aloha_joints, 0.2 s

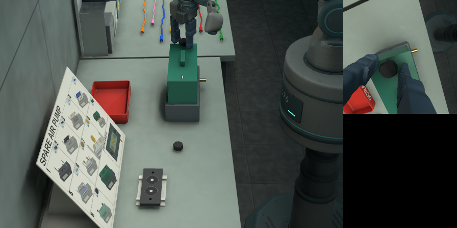R joints 30 24 117 -1 39 -64, 436 -235 178, -1 -1 -100, -57 82 -1, 41. Torso joints 264. Camera 965 1348 1146, -22 -77 -60, -95 30 -2
[0.518, 0.415, 2.050, -0.020, 0.674, -1.113, 0.45, 0.264]

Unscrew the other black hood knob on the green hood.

[0.509, 0.429, 2.023, -0.003, 0.692, -0.594, 0.45, 0.264]
